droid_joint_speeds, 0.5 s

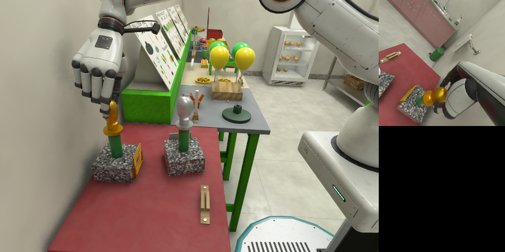R joints 18 52 49 5 103 -148, 757 -94 234, 15 -1 -99, 2 100 -1, 28, tips 21 32 177, 22 100 178, 9 62 105, -14 57 94, -30 55 85. Torso joints 536. Base. Camera 553 452 506, -3 -85 -52, -100 1 4

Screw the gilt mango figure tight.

[0.00, -0.32, 0.56, 0.38, -0.74, 0.63, 0.93, 0.003, 0.031, -0.007, 0.004, -0.035, -0.009, 0.000, 0.000, -0.007, 0.000, 0.000, -0.005, 0.000, -0.001, -0.004, 0.000, 0.000, 0.000, 0.000]
